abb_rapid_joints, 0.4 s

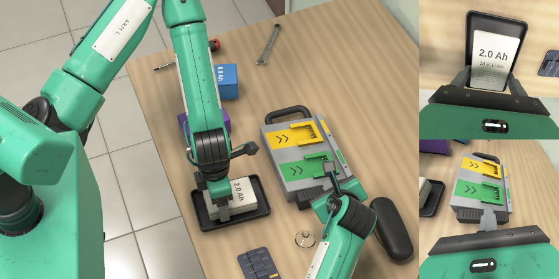R joints 54 2 -58 73 -103 60 -64, 625 206 62, 1 79 -61, 91 24 33, 0. L joints -59 138 32 137 -102 49 94, 378 231 34, 2 0 -100, 11 -99 0, 83. Torso joints 583. Camera 339 -585 1291, 2 62 -78, 99 -14 -8
T_ROB_R: MoveAbsJ [54.4,2.0,-57.7,72.7,-103.3,60.0,-63.7], vmax, fine, tool0;
T_ROB_R: g_MoveTo 0.0;
T_ROB_L: MoveAbsJ [-58.8,138.3,31.7,136.9,-102.0,48.8,94.4], vmax, fine, tool0;
T_ROB_L: g_MoveTo 83.1;
Set_torso [582.6];

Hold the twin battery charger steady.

T_ROB_R: MoveAbsJ [54.0,1.3,-59.1,70.3,-104.8,59.8,-64.0], vmax, fine, tool0;
T_ROB_L: MoveAbsJ [-58.3,137.9,31.8,136.7,-101.2,48.6,93.4], vmax, fine, tool0;
T_ROB_L: g_MoveTo 87.9;
Set_torso [581.0];
